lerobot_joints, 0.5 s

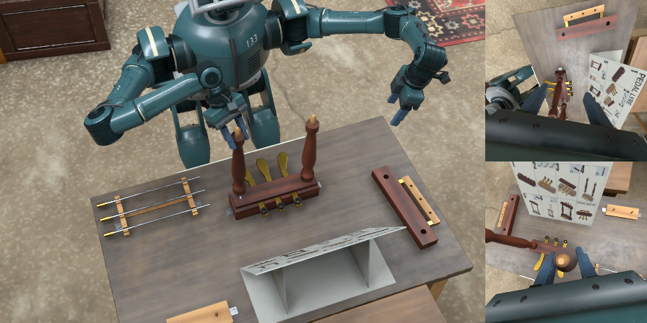R joints 102 37 -72 129 -94 93 67, 384 -66 357, 45 21 -87, 43 -90 1, 37. L joints 115 55 -88 72 114 -115 -83, 469 347 417, -8 -24 -97, 94 -34 0, 68. Torso joints 325. Base. Camera 1405 -355 1750, -56 16 -82, 31 95 -2
{"right_j1.pos": 102.0, "right_j2.pos": 36.9, "right_j3.pos": -71.6, "right_j4.pos": 128.7, "right_j5.pos": -94.4, "right_j6.pos": 92.5, "right_j7.pos": 66.8, "right_grip.pos": 34, "left_j1.pos": 115.3, "left_j2.pos": 54.6, "left_j3.pos": -87.9, "left_j4.pos": 72.5, "left_j5.pos": 114.1, "left_j6.pos": -114.8, "left_j7.pos": -83.0, "left_grip.pos": 62, "t1.pos": 325.1, "forward.pos": 0.0, "left.pos": 0.0, "turn_left.pos": 0.0}

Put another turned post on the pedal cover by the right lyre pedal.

{"right_j1.pos": 101.1, "right_j2.pos": 36.9, "right_j3.pos": -72.2, "right_j4.pos": 128.9, "right_j5.pos": -95.4, "right_j6.pos": 92.0, "right_j7.pos": 66.8, "right_grip.pos": 0, "left_j1.pos": 115.3, "left_j2.pos": 54.6, "left_j3.pos": -87.9, "left_j4.pos": 72.5, "left_j5.pos": 114.1, "left_j6.pos": -114.8, "left_j7.pos": -83.0, "left_grip.pos": 62, "t1.pos": 325.2, "forward.pos": 0.0, "left.pos": 0.0, "turn_left.pos": 0.0}
